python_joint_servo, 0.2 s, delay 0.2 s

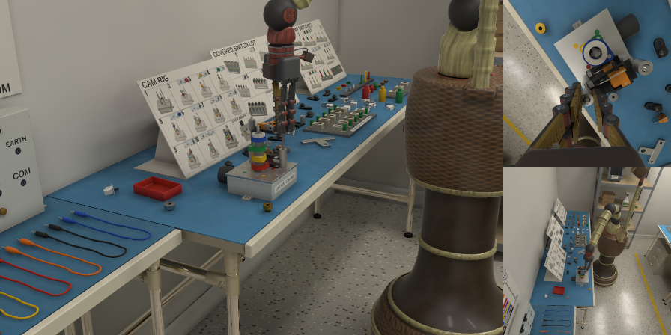R joints -55 32 25 72 0 51 -1, 418 555 175, -1 -2 -100, 83 -55 0, 17. Torso joints 281. Base. Camera -128 1924 615, 39 -85 -35, -91 -41 -2
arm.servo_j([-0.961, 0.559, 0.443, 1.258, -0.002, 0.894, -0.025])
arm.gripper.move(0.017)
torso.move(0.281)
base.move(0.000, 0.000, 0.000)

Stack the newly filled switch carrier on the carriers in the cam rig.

arm.servo_j([-0.962, 0.605, 0.469, 1.248, -0.003, 0.828, -0.023])
arm.gripper.move(0.009)
